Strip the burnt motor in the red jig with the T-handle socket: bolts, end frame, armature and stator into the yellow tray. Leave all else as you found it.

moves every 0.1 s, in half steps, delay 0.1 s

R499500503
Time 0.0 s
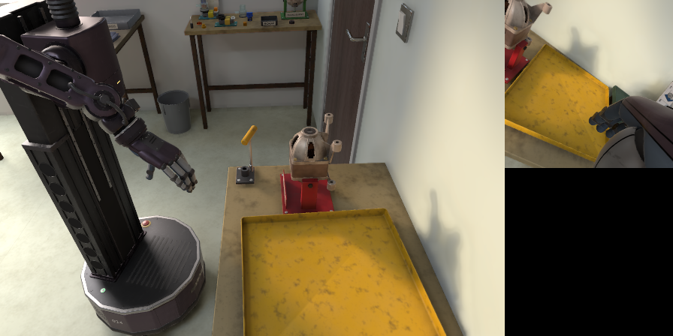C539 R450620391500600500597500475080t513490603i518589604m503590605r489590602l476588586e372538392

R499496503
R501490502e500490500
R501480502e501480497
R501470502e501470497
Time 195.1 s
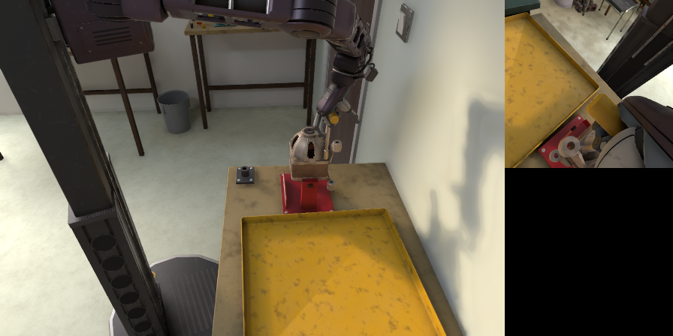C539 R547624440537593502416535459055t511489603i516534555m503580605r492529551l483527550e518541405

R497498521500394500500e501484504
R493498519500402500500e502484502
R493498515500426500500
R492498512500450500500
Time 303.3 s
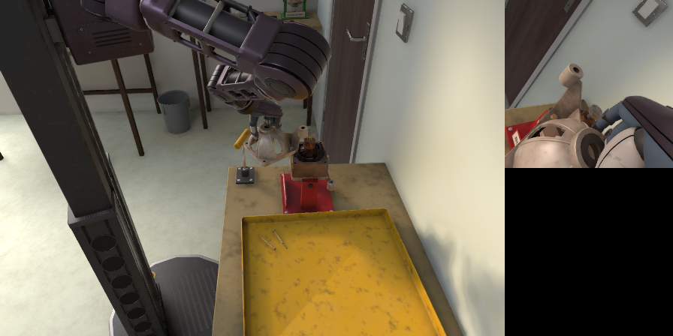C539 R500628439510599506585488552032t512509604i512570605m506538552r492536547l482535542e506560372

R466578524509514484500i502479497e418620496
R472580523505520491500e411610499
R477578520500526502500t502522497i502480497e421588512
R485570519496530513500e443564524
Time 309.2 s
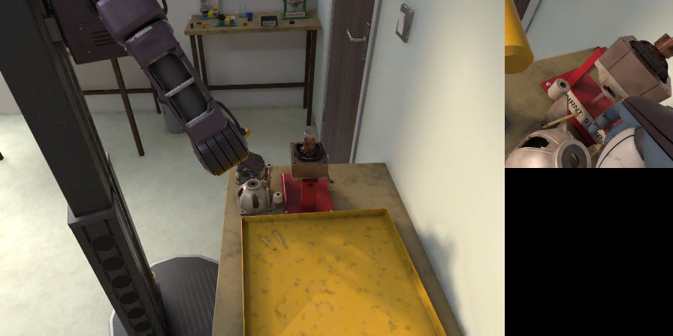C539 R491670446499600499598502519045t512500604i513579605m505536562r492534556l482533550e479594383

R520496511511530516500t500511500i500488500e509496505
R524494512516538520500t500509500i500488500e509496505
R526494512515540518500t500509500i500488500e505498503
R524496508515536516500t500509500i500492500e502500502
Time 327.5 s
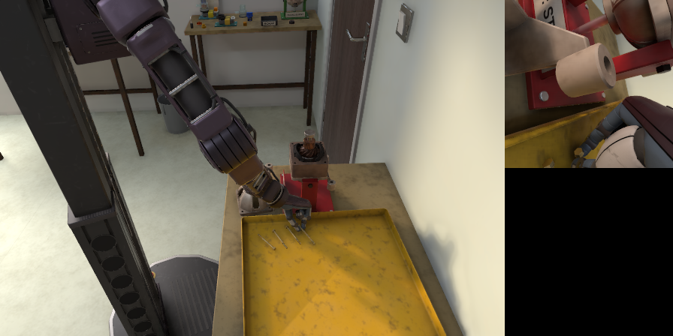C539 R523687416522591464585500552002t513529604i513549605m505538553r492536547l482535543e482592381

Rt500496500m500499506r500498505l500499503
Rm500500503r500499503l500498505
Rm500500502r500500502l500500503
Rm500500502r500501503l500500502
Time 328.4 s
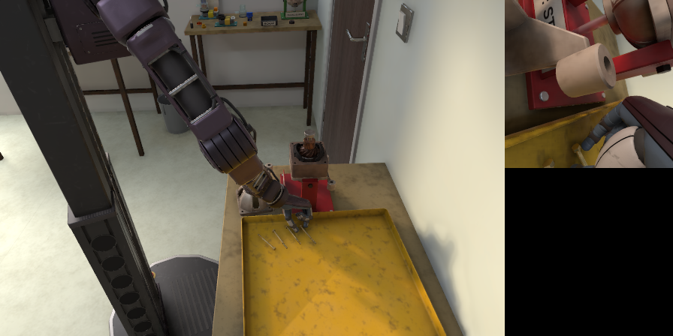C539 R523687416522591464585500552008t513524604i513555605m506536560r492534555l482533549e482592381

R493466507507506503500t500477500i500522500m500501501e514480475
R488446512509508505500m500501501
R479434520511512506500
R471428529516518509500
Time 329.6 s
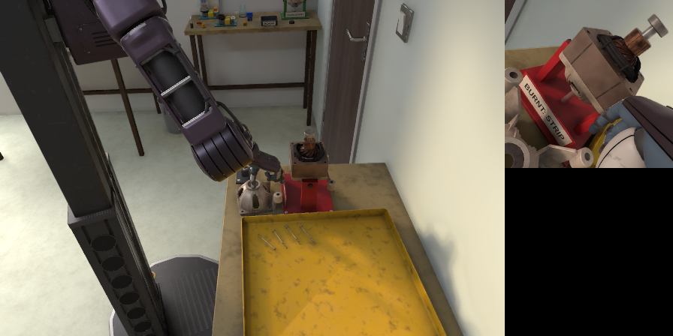C539 R498665439501600495598500520046t513499604i513579605m506537562r492534555l482533550e478592376

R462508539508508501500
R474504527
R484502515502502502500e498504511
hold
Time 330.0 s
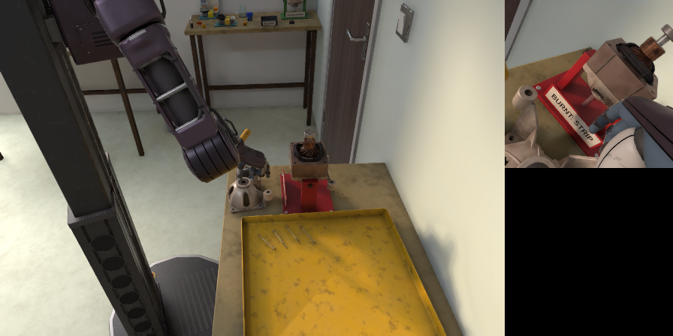C539 R491666446500600500599500515046t513499604i513579605m506537562r492534555l482533550e475596380

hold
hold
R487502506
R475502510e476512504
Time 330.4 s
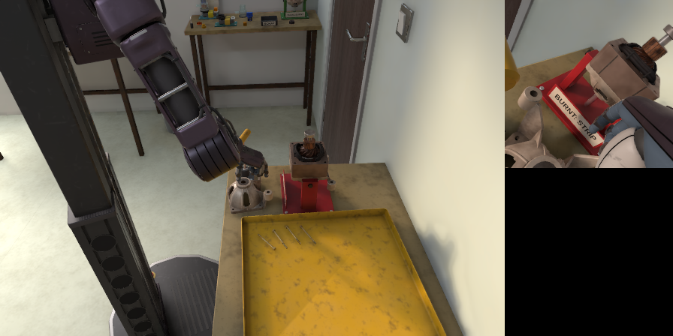C539 R491666446500600500599500515046t513499604i513579605m506537562r492534555l482533550e474596380

R468508514e463518506
R466516514500498498500e457520507
R475528510e461518509
R491536506e473512511
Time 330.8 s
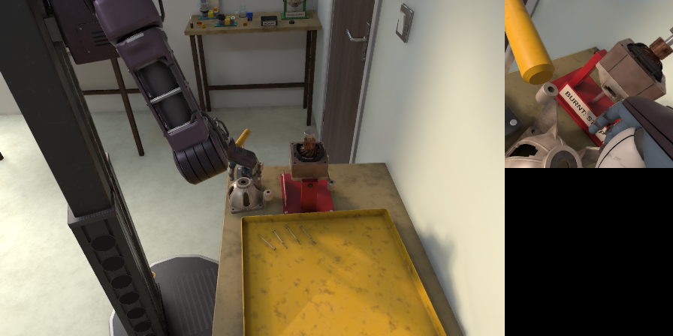C539 R484669449500600500599500516046t513499604i513579605m506537562r492534555l482533550e466600382

R498536502
R500528502
R500518502
R500512502
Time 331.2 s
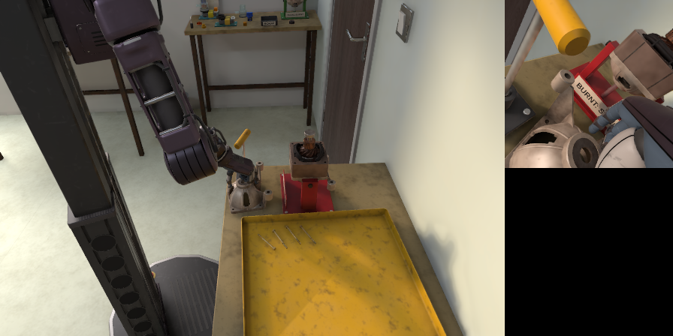C539 R483676449500600500599500516046t513499604i513579605m506537562r492534555l482533550e464601384

hold
hold
hold
Rt500512500i500487500
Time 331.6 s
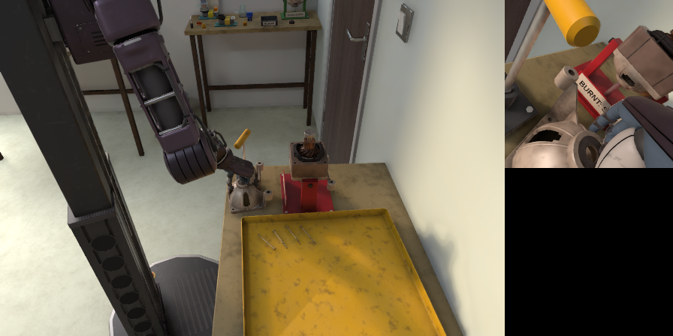C539 R484677449500600500599500516046t513499604i513579605m506537562r492534555l482533550e464601385

hold
Rt500508500i500495500
Rt500507500i501492500m500500499l500500499
Rt501521498i502478498m500500497r500500498l500500498
Rt502534493i503466492
Rt502534493i503466492m500500497r500500498l501500498
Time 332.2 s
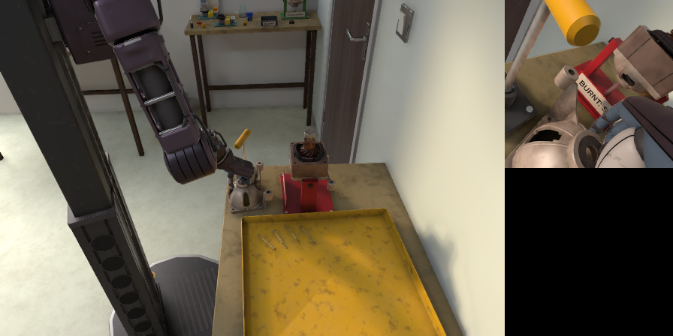C539 R484677449500600500599500516034t513507605i513570606m506537560r492534554l482533548e464602385

Rt502537490i503464489m500500497r500500498l501500498
Rr500500498
Rm500500497r499500498l500500498
Rt502533492i506468492r499500498l500500498
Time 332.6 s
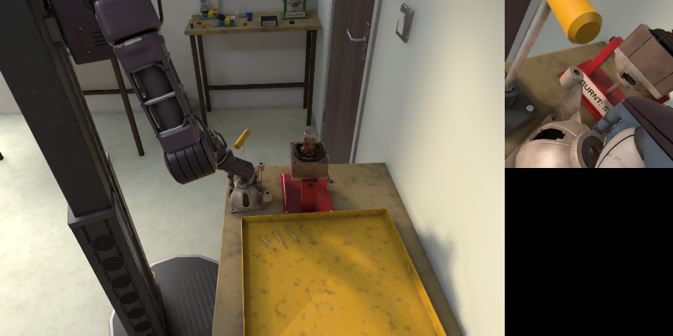C539 R484677449500600500599500516032t513508604i511569605m506537556r492534551l483533546e464602385

Rt501528494i505472494m500500498r500500498
Rt500524496i504477496m500500498r500500498l500501498
Rt500521497i501480497r500501498
R498494502t501520498i501481498m500501498
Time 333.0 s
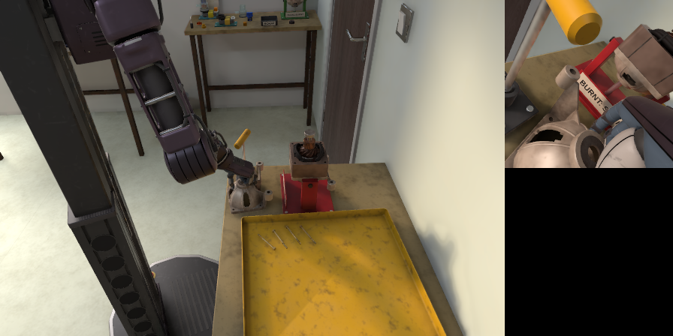C539 R484677449500600500599500516033t512507604i513570605m506537554r492534549l482534544e464602385

R498490502t501519498i501482498r500501499l500501499
R498482500t501521498i501480497r500501499
R498472500t502529495i502472494
R498464500t503535492i503467491r500501499l500501500
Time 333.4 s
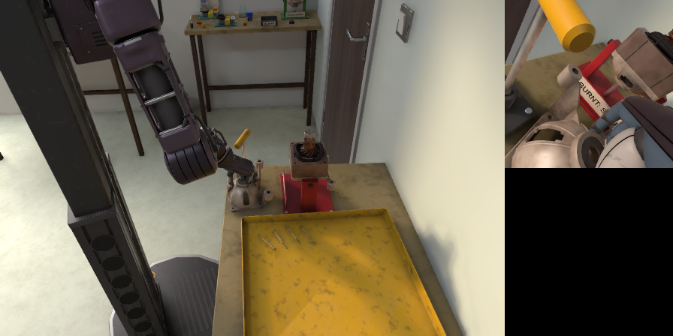C539 R483674449500600500599500516034t512507604i513570605m506538553r492535548l482534543e464601383

R498452502t503537491i504465490e495498481
R500454502500500500500t503535492i504467491e487500482
R500466502t503531493i504470492e486500488
R498480502t503528494i503473494e489500494
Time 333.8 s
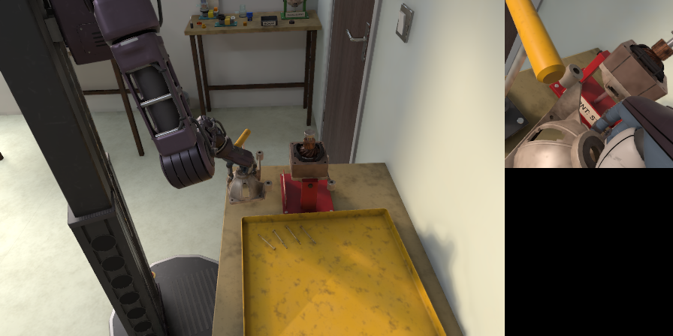C539 R484666449499600500599501516033t513508604i512569605m506538553r492536547l482535543e462601380

Rt502525496i503476496
Rt501523496i501477496
Rt502523497i501478496
Rt502522497
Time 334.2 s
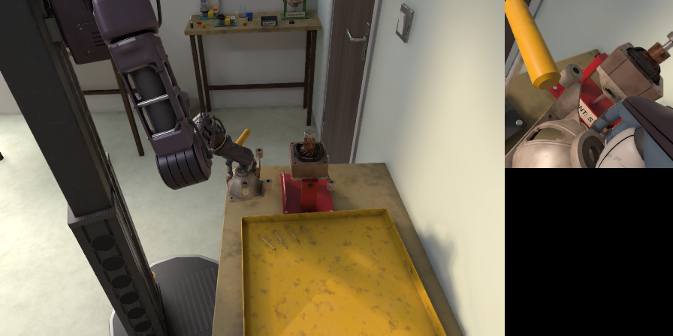C539 R483665449499600500599501516033t513508604i513570605m506538553r492536547l482535543e461601380

R501496496i501479496
R506494485
R513496467t501524497i501478496e489492469
R523496445500502498500t501525496i502477496e488486453
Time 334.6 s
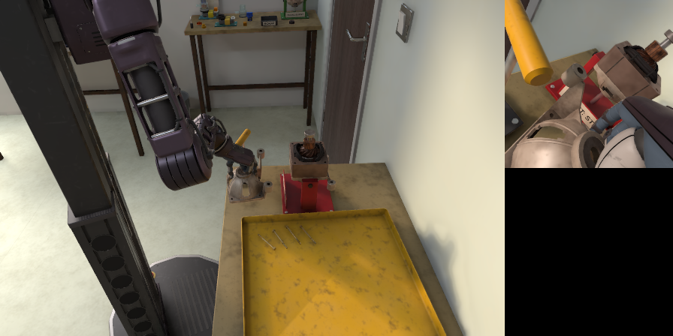C539 R485665446499600500599501516033t513507604i513569605m506538553r492536547l482535543e461600377

R528496428498502498500i502476496e502474443
R534496417498502498500t501527495i502475495e515464436
R537498410t501528495i502474495e517458434
R537498410498502498500i503474495e515454436
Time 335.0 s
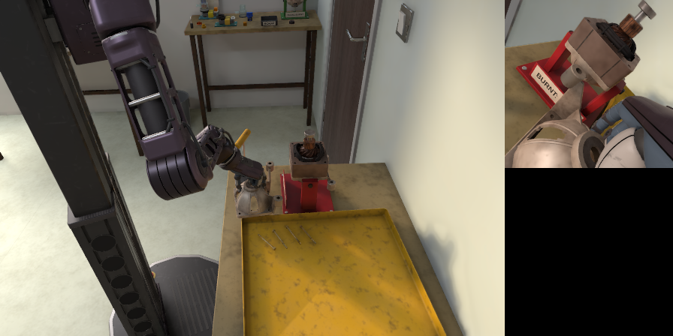C539 R492666428500600499599500515033t513508604i512569605m506538553r492536547l482535543e463593363

R535496409t501526496i503475495e514452443
R537496408498502498500t501525496i503476496e515450445
R537498410498502498500e514452451
R536500413498504498500t502524497i502477496e511456459
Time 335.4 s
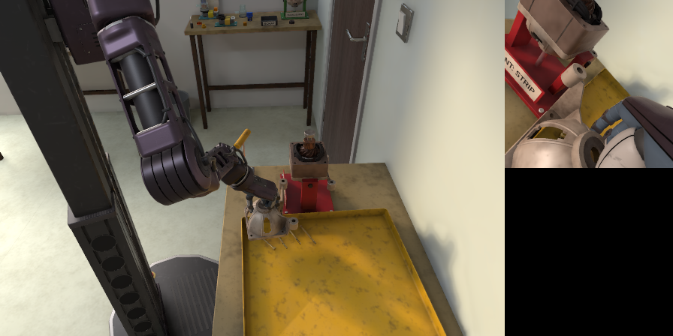C539 R500666408500600498599500513033t513508604i513569605m506538553r492536547l482535543e466583352

R534504417498504498500t502525496i502476495
R533508419496504499500
R531512424
R529516430496504499500
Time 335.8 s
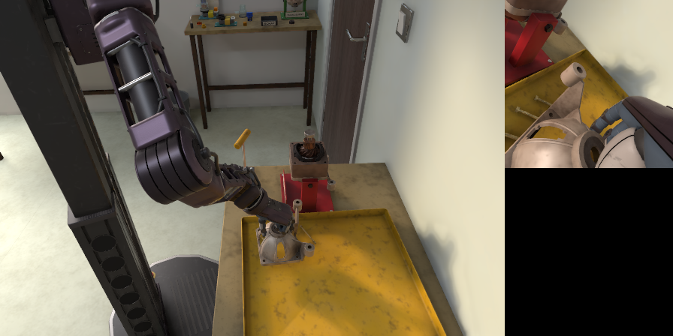C539 R508669390500600496599500511033t513508604i514569605m506538553r492536547l482535543e467576346

R523520443
R517522458
R510522476
R503518491
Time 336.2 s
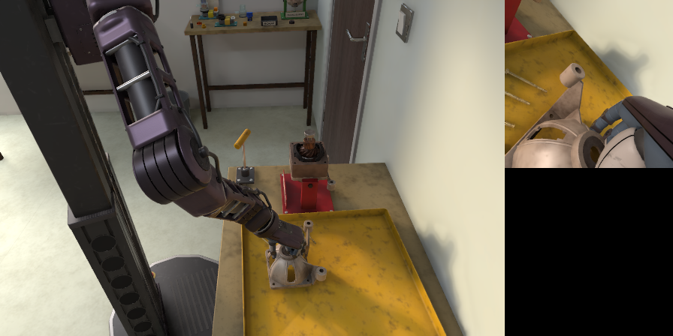C539 R512674381500600495600500509033t513508604i514569605m506538553r492536547l482535543e466577346

R500512500
R500504500
R500500502
hold
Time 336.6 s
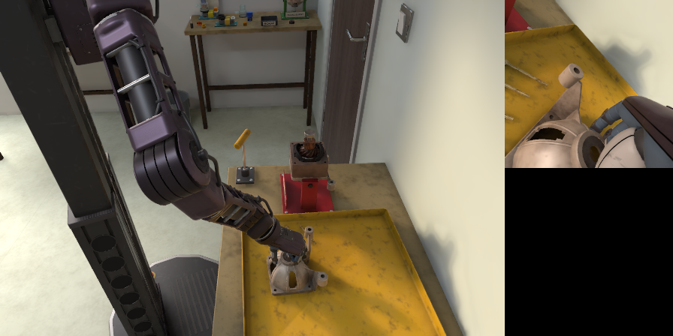C539 R512677380500600495600500509033t513508604i514569605m506538553r492536547l482535543e466578348

R498496502
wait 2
R498500502500502500500t501513499i500488499
Rt500499500i500499500
Rt500498500i500502500
Rt500496500i500504500
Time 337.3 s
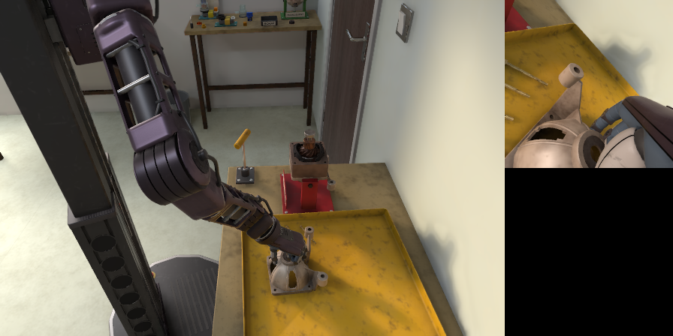C539 R512677380500600495600501509035t513506604i514571605m506538553r492536547l482535543e466578348

Rt500492500i500508500m500499502r500500501l500500501
Ri499508500m500500505r500499504l500498504
Rt500496500i499504500m500500506r500499503l500499503
Rt501500500m500500505r500499505l501498504
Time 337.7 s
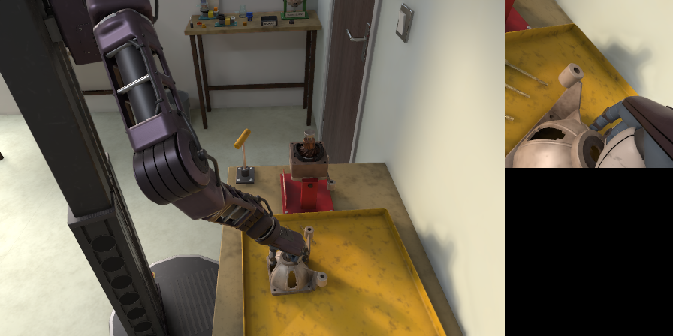C539 R512677380500600495600500509047t513499604i513579605m506537556r492535550l482534545e466578348

Rt500501500m500499504r500499504l501499503
Rt500501500m500499504r500499504
R500494502
R500482502l500500501
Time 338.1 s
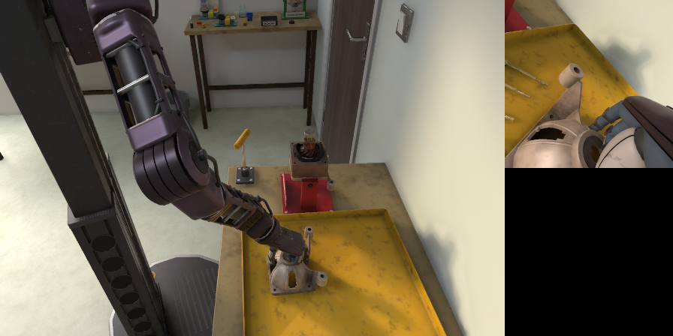C539 R512677380500600495600500509045t513499604i513579605m506536562r492534555l482533549e466578348

R500468500l500500501
R500456500
R498462502e513468482
R498480502
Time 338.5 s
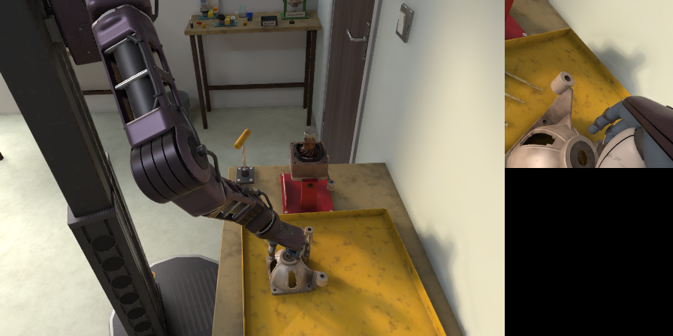C539 R512670380500600495600500509045t513500604i513579605m506536562r492534555l482533550e467572344

hold
hold
R500488502504500501500t500507500i500494500
R502474502513500502500t500513500i500488500
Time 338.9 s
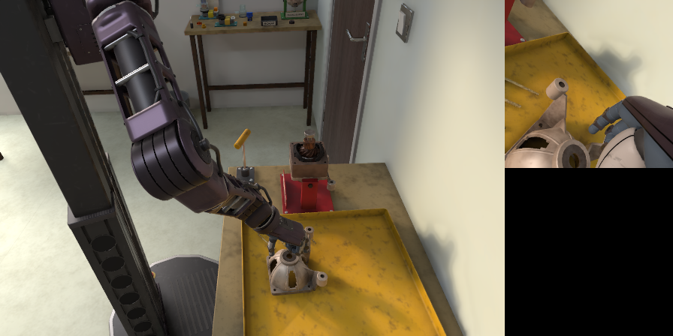C539 R512668380500600495600500509045t513500604i513579605m506536562r492534555l482533550e468571343

R502454502523502502500i500489500
R503440508535502502500t500510500i500489500
R510434525545502502500t500509500i500490500
R518438544553504503500t500508500i500495500
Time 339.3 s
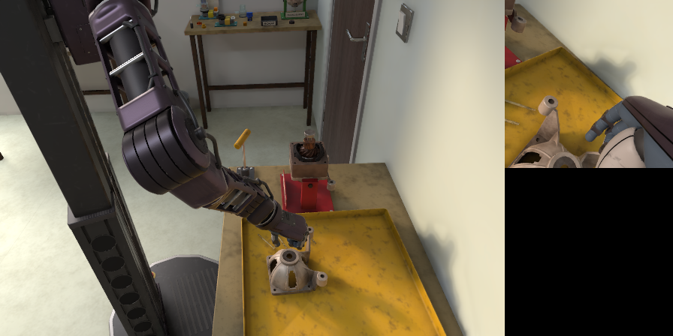C539 R512658382499599515600500508024t513514604i513564606m506536562r492534555l482533550e468561337

R524452567558504504500t500498500i500498500
R529466584560504504500t500507499i501489498m500500499r500500499l500500499
R532474594561504502500t500503500i500497500m499500500r500500501l500500501
R535478595561506502500t501510498i501491498m500500499r500500499l500500499
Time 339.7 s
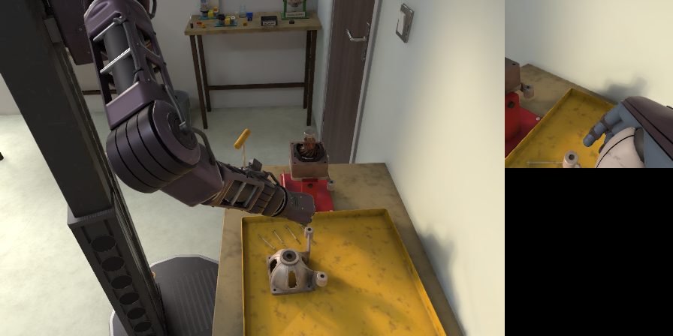C539 R518648398497584555600501505014t513519604i513555605m506536562r492534555l482533549e462568338

R535480597561506502500t500500501i499504500m500500501r500500501l500500501
R533480598559506500500
R531480598559504500500t499497501i499505501
R531482598555504499500e485584602
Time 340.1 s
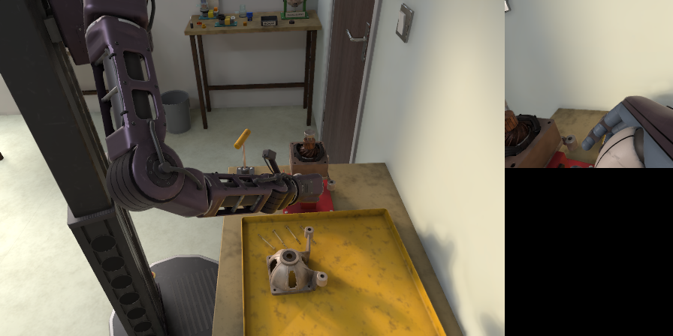C539 R525642419499552586600500501013t513521605i513557605m505536563r492534556l482533550e454589354

R526486593545504500500e495566600
R519492588535504500500e505548588
R512498579522502498500e510534569
R506504568510500500500e509522553
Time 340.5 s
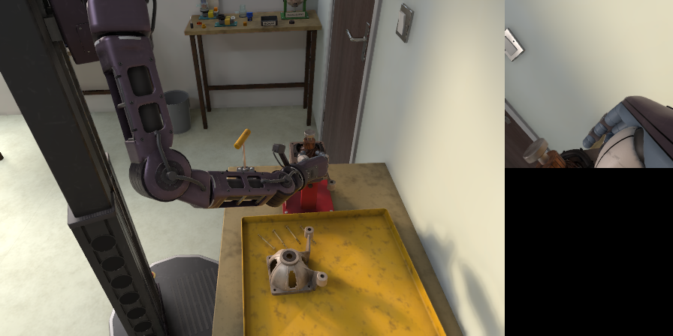C539 R530639439501523597600500499013t513521605i513558605m505536563r492534556l482533550e454600373

R502504557e507514539
R500504549e505510532
R499502541e506508523
R499500531e505504515
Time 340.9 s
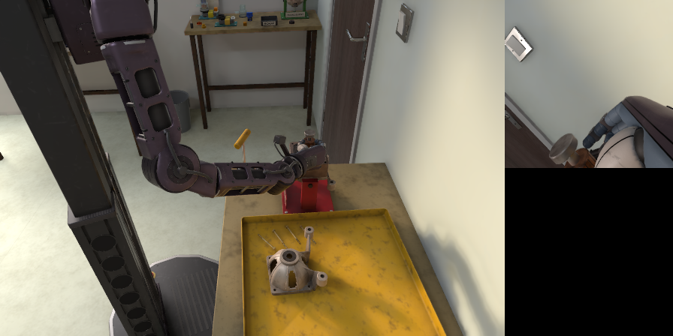C539 R531640450501520598600501499014t513521605i513558605m505536563r492534556l482533550e456602380

R499502518e502502510
R500502512e501502506
Re501502504
hold
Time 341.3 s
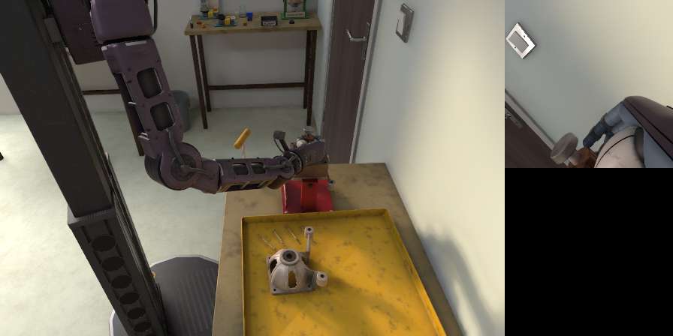C539 R531640453501520598600501499015t513520605i513559605m505536563r492534556l482533550e456603382

Rt499501499
Ri500498500
Rt500508498i501494499m500500499
Rt502522494i503481494m500500498r500500498l500500498
Rt503533488i505471488m500500497l501500498
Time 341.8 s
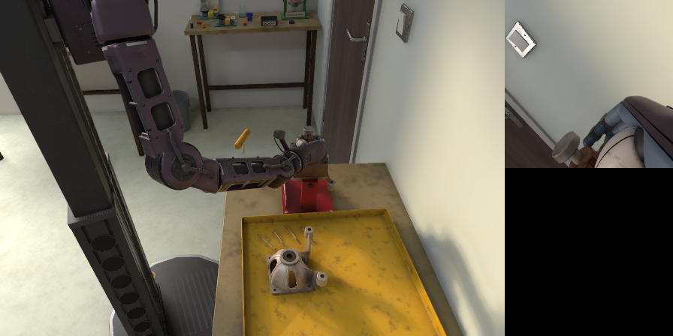C539 R531640454501520598600501499014t513520604i513558605m505536562r492534556l482533550e456603382

Rt503535485i505468485m500500497r500500497
Rm500500497l501500498
Ri505471485m500500497r500500498
Ri505469484r500500498l500500498
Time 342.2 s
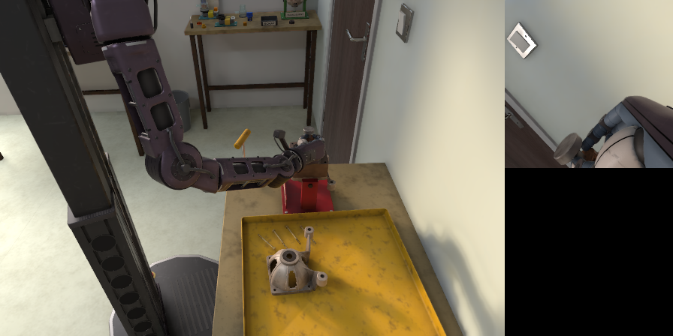C539 R531639454501520598600500499001t515531602i514554605m505536559r492534553l483533548e456603382

Rm500500497r500500498l500500498
Rt501526487i505468483r500500498
R498502502500500500500
Rt502527486m500500498r500500498l500501498
Ri506467482
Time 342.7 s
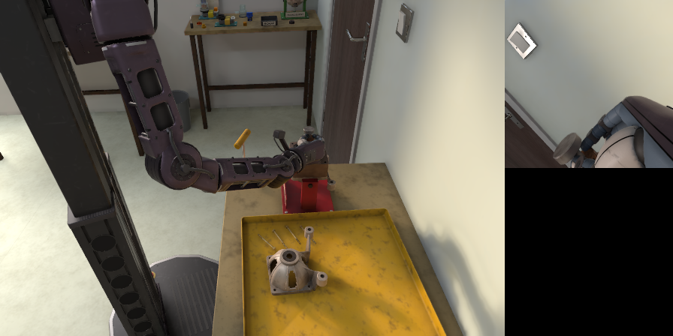C539 R531639454501520598600500499001t515532603i514554605m506537554r492533549l482533545e456603382

R498500502
R498494502t502527486i506467481m500501499r499501499l500501499
R498488502
R501478504t503525486i505477486
R499464506t503521489i503483491r500501499
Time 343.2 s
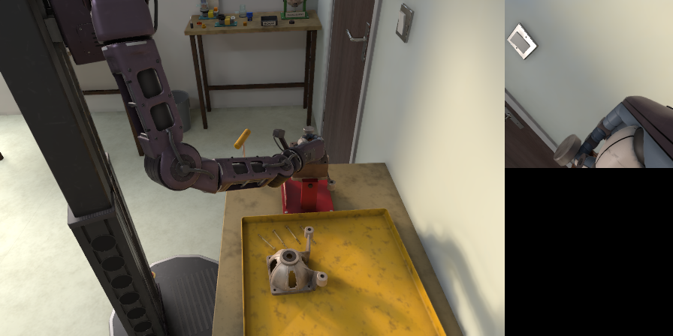C539 R531638453501520598600500499000t512537601i515542601m506537553r491534548l482535543e456602380

R499442506502500500500t504515493i502488494
R501414508506500497500t505512495i502490495m500500501r500501500
R501392506508500497500t505513495i503485493l500500501
R499386504t504514494i503483492m500500501
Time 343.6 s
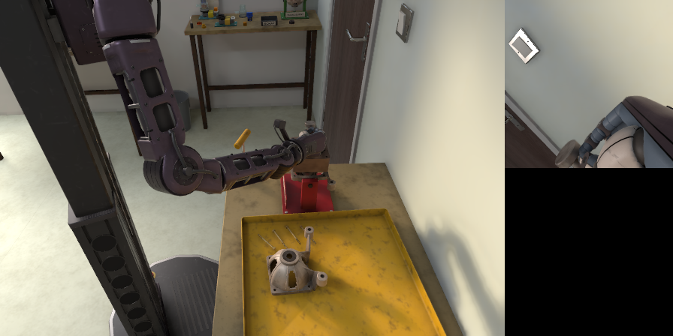C539 R531629454501521598600502498000t511539601i514546603m506537553r492535548l482535543e459598370

R496390503508498497500t504515493i504481491m500500501r500500501
R493414497t505517491i504481490
R500420500504500499500t506518491i503481490
R502442502t504497504i499503503m500499508r500499507l501498506
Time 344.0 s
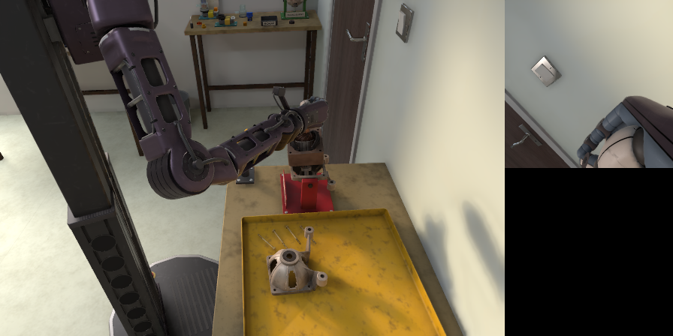C539 R531606454501517599600500499000t508539601i515542603m506537554r492535549l482535544e467588359

R500474502i499504503
Rt505496503i499504503
Rt505502499i500498499m500500501r500500501l500500501
R498500502t504504498m500500498r500500498l500500499
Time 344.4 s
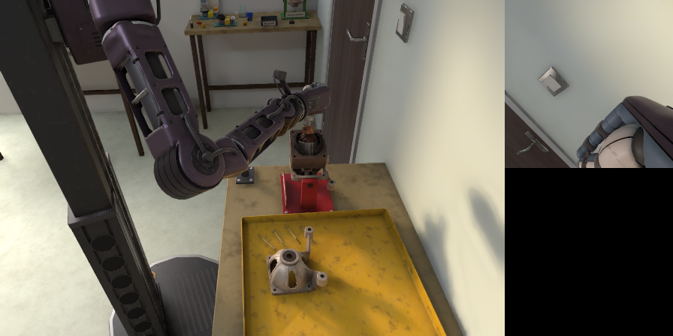C539 R531601454501516599600500499000t509536604i514545606m506536562r492534555l482533550e469586357

R498504502498500500500t503500500i501501500m500500499r500500499
R499508504496500501500t502488501i499512501
R501518506492500499500t502478501i499520501m500500502r500500501l500500501
R502528510490500500500t501479500i499519500
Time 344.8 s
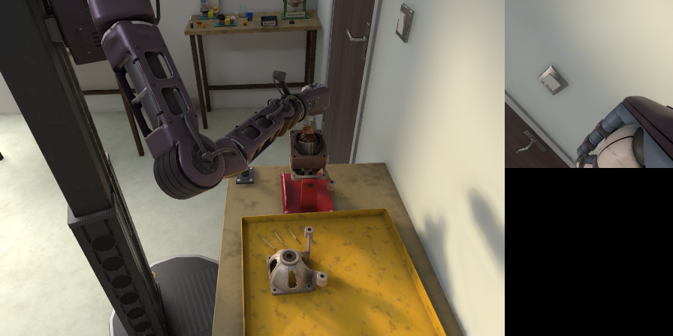C539 R531602454501518598600500499000t512530605i514550606m506536561r492534554l482533549e470586357

R500534510488500500500r500500501
R500534510486500500500
R500534510484500501500
R500536510484500501500
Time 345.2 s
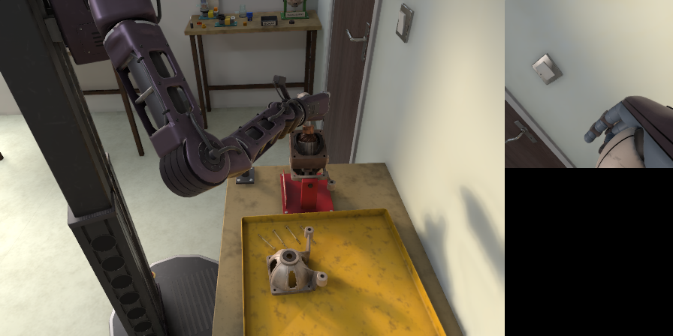C539 R531609456501527596600500499025t512513604i513566606m506536563r492534555l482533550e473585359

R500538510486500498500
R500536512486500498500
R500536512484500501500
R500536512484500501500
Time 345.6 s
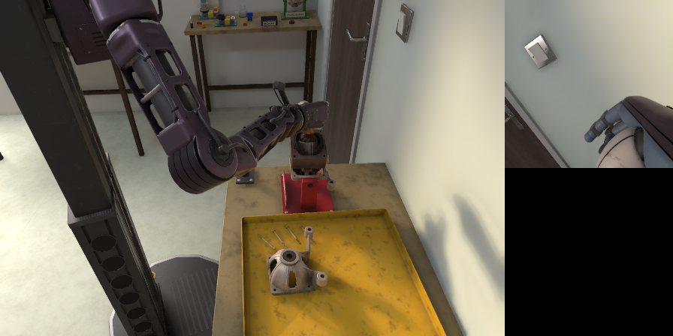C539 R531618458501537593600500499026t512513604i513566606m506536563r492534555l482533550e476586362

R500536510486500500500
R500536510486500500500
R498534514488500500500
R499534516490500500500
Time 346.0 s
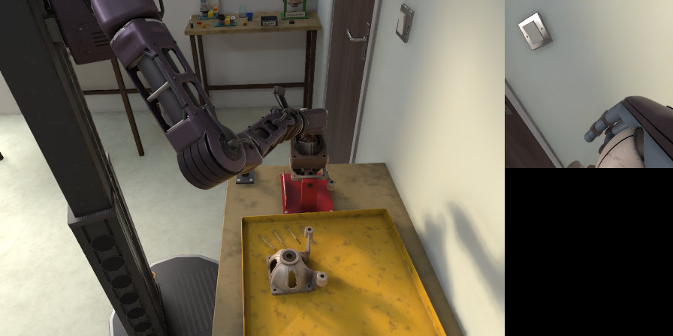C539 R532626459501547588600500499026t512513604i513566606m506536563r492534555l482533550e478587366

R499532518494500499500
R499530520
R497524521498500500500
R499516520
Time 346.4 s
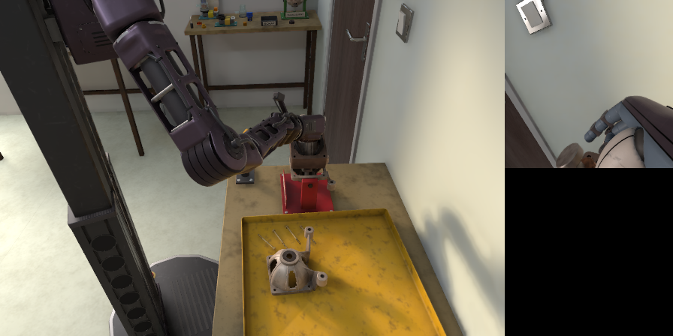C539 R532633463501550587600500499026t512513604i513566606m506536563r492534555l482533550e477591371

R501510516
R498508514
R498506511
R499504508
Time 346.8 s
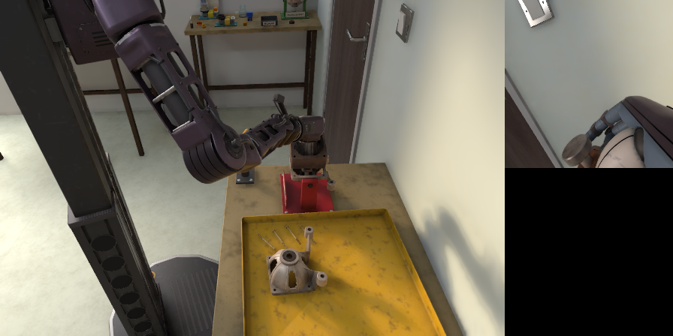C539 R532635466501550587600500499026t512513604i513566606m506536563r492534555l482533550e477592374

hold
hold
hold
R498498502t500505500i499495499
hold
